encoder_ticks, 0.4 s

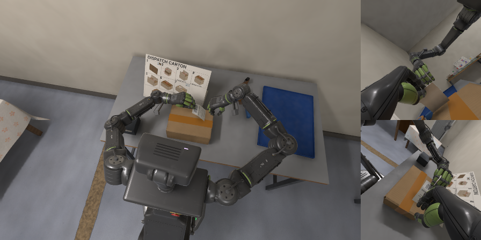R joints 94 47 -87 92 116 -76 -46, 470 -160 1011, -4 -11 -99, -2 99 -11, 14, tips 15 32 125, 21 61 125, 4 61 125, -12 62 121, -28 64 110. L joints 54 30 -63 76 -19 56 78, 492 -26 997, -2 -89 -46, 8 46 -89, 0, tips 16 -41 124, 21 -52 125, 4 -51 125, -12 -47 120, -28 -49 109. Torso joints 414. Base. Camera -63 -71 1977, 42 9 -90, 20 -98 0
3114,2578,1060,3096,3367,1188,1522,14,15,32,125,21,61,125,4,61,125,-12,62,121,-28,64,110,2663,2390,1333,2908,1834,2684,2935,0,16,-41,124,21,-52,125,4,-51,125,-12,-47,120,-28,-49,109,414,0,0,2048

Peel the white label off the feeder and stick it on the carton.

3094,2511,1032,3089,3336,1253,1561,14,15,32,125,21,61,125,4,61,125,-12,62,121,-27,65,109,2683,2424,1299,2903,1799,2702,2953,0,17,-51,120,20,-46,122,4,-45,122,-12,-47,120,-28,-49,109,413,0,0,2048
